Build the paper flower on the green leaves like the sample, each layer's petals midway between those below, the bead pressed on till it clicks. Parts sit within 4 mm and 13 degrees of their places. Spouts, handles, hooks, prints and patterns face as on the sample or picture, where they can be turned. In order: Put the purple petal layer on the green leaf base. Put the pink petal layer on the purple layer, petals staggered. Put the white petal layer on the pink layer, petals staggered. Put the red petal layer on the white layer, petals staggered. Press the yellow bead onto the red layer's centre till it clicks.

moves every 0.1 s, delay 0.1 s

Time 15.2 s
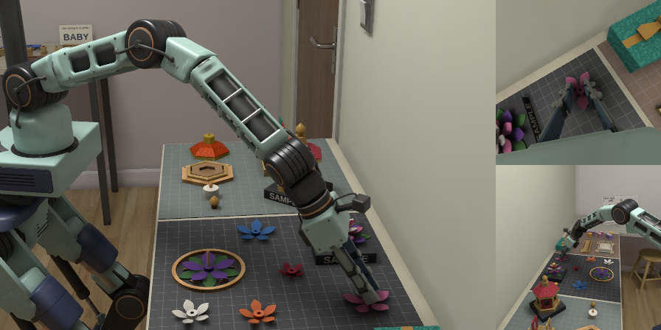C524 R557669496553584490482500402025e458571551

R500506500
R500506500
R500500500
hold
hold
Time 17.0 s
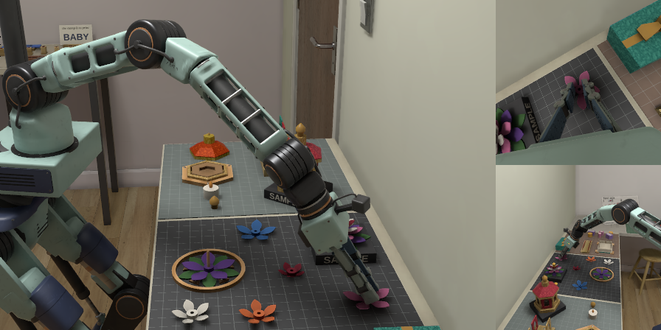C524 R557669496553584491482500402019e458571550

R500483500
R500485500
R500492500
hold
R500500500
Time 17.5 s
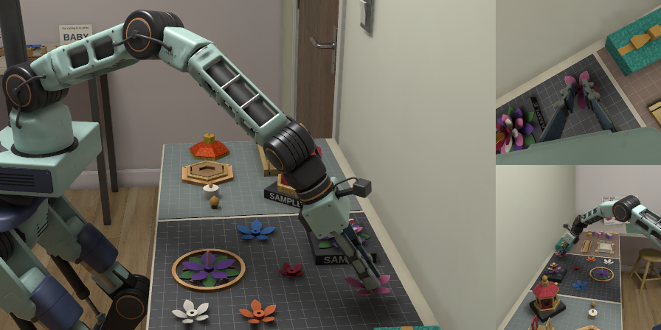C524 R557662496553584491483500402019e457567552

hold
R499499500
R493499502500502500500
R485499506500504500500
R474497511500507500500
R464496514500510501500
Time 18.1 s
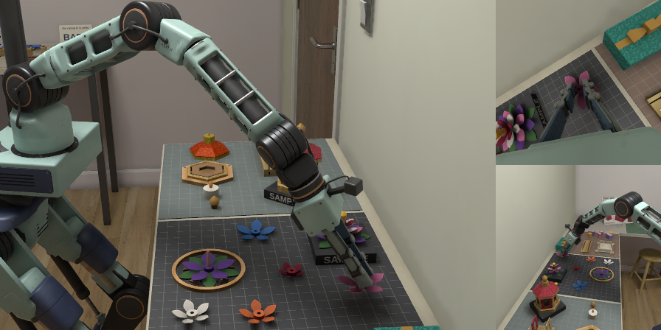C524 R552662497553584488478500402019e456563553

R456496517500512501500
R453496518500513501500
R452496518501513501500
R453496518501513501500
R453497518501513501500
